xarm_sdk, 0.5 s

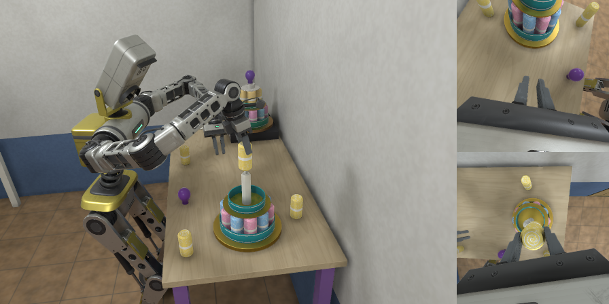R 544 -170 1164, 22 12 -97, 47 -88 -1, 44. L 404 130 976, 20 -55 -81, -94 -35 0, 18. Base. Camera 651 -1176 1707, -14 86 -48, 99 14 -5
right.set_servo_cartesian([544.0, -169.9, 1163.9, -179.6, -14.6, 28.1])
right.set_gripper_position(340)
left.set_servo_cartesian([403.6, 130.0, 975.8, 179.9, -35.9, -69.7])
left.set_gripper_position(135)
base.move(0.0, 0.0, 0.0)

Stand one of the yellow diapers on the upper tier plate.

right.set_servo_cartesian([581.6, -146.9, 1129.3, -179.7, -14.9, 15.3])
right.set_gripper_position(312)
left.set_servo_cartesian([403.6, 130.4, 976.1, 179.7, -35.9, -69.6])
